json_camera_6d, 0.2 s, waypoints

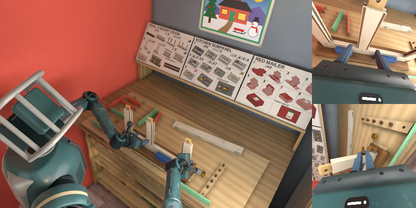R 173 296 1243, 46 15 87, -2 99 -16, 11. L -77 187 1384, 52 4 86, 78 40 -49, 66. Base. Camera 1154, 3 -80 -61
{"right": {"position": [0.173, 0.296, 1.243], "rotation": [0.886, -0.056, -0.460, -0.019, 0.987, -0.157], "gripper": 0.011}, "left": {"position": [-0.077, 0.187, 1.384], "rotation": [0.358, -0.916, -0.178, 0.778, 0.399, -0.486], "gripper": 0.066}, "base": [0.000, 0.000, 0.000]}

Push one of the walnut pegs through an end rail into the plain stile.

{"right": {"position": [0.163, 0.308, 1.253], "rotation": [0.867, -0.213, -0.451, 0.135, 0.971, -0.199], "gripper": 0.000}, "left": {"position": [-0.077, 0.186, 1.384], "rotation": [0.358, -0.917, -0.178, 0.778, 0.398, -0.486], "gripper": 0.066}, "base": [0.000, 0.000, 0.000]}
